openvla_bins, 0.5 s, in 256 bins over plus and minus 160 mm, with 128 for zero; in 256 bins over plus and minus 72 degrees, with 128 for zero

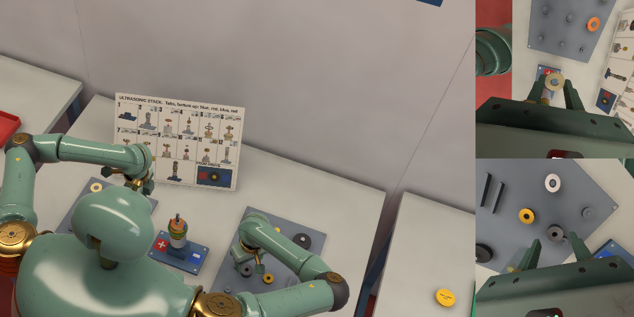R 31 319 1751, -7 61 79, -89 33 -33, 56. L -286 126 1694, -7 60 80, 33 -74 59, 36. Base. Camera 1641, 7 -60 -79

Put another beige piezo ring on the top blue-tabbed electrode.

128 128 128 128 128 128 130 202 130 76 128 129 129 74 128 128 128
